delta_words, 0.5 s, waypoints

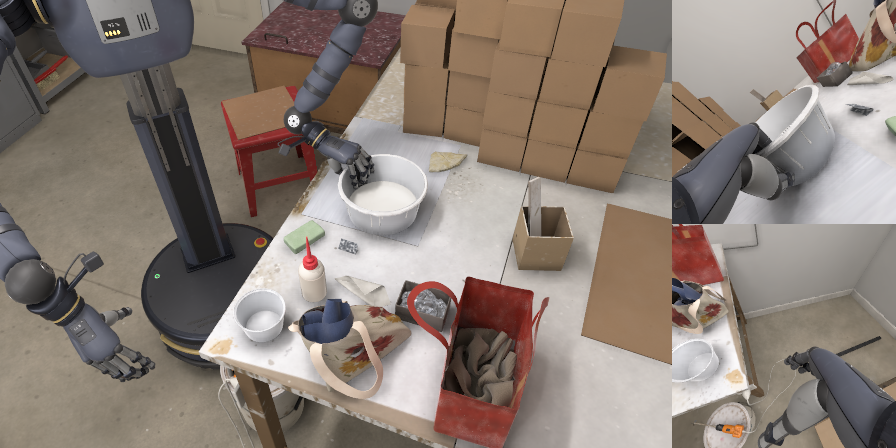R -424 885 560, 28 84 46, 44 31 -84, 96, tips 15 -12 123, 21 106 124, 4 106 125, -13 107 122, -28 104 102. L -3 975 1062, 36 91 -22, -76 42 49, 0, tips 15 -35 124, 19 -47 124, 4 -51 124, -13 -58 122, -27 -79 109. Camera 1023, -4 73 69, 100 5 0

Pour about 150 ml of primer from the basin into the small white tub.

R right 1 L left 3 up 25 away 2 tipnear 1t505463480i500520489m500507497r501507497l500507500
